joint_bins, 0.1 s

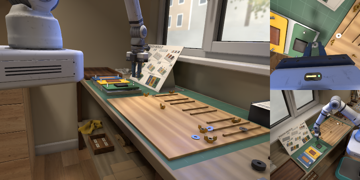R joints -12 48 106 0 26 -2, 565 108 102, 0 0 -100, 24 -97 0, 23. Torso joints 610. Base. Camera -95 -633 270, 64 73 -24, 76 -65 5

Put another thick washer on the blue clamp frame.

120 132 118 128 134 136 1 128 128 128 128
